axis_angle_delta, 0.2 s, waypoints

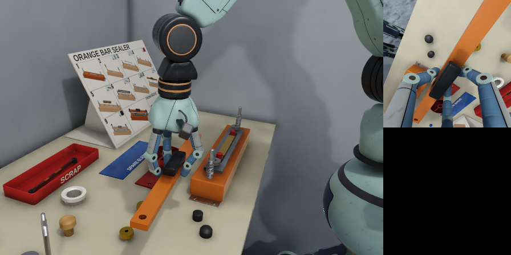R 330 273 121, -1 0 -100, 97 25 -1, 37, tips 0 -25 149, 23 15 148, -23 14 147. Base. Camera 51 748 437, 42 -82 -38, -88 -48 7

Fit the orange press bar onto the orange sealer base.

position: -0.1 -4.6 2.4; rotation: -0.69 0.15 -0.71 0.9; gripper: 2.2; thumb: 0.0 1.2 -0.4; index: -0.3 -0.6 -0.2; middle: 0.3 -0.8 -0.2
base: 0.0 0.0 0.0
